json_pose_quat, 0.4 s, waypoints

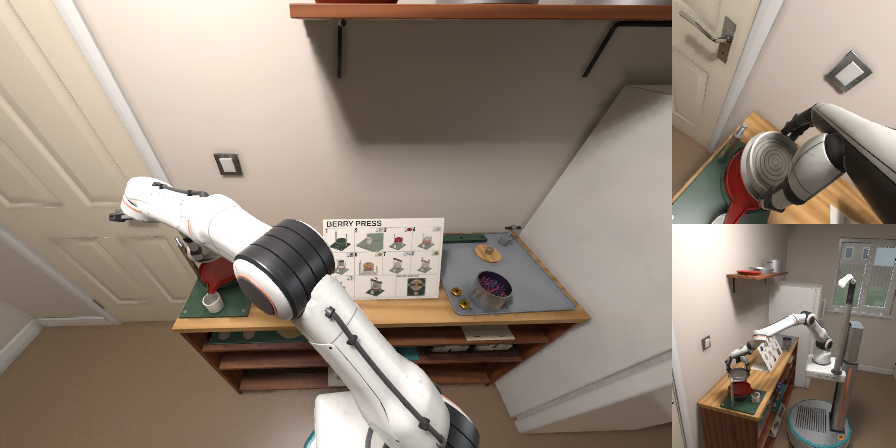R 612 528 226, 0 -2 -100, 100 -2 1, 115, tips 22 -1 178, 34 136 179, 9 136 178, -14 60 80, -31 60 73. Base. Camera 26 152 774, 75 -7 -65, -9 -100 0
{"arm": {"position": [0.612, 0.528, 0.226], "rotation": [0.009, 0.714, 0.700, -0.006], "gripper": 0.115, "thumb": [0.022, -0.001, 0.178], "index": [0.034, 0.136, 0.179], "middle": [0.009, 0.136, 0.178], "ring": [-0.014, 0.060, 0.080], "little": [-0.031, 0.060, 0.073]}, "base": [0.000, 0.000, 0.000]}

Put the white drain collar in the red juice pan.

{"arm": {"position": [0.611, 0.527, 0.151], "rotation": [0.007, 0.714, 0.700, -0.002], "gripper": 0.101, "thumb": [0.023, 0.045, 0.176], "index": [0.032, 0.114, 0.181], "middle": [0.009, 0.111, 0.176], "ring": [-0.014, 0.061, 0.079]}}
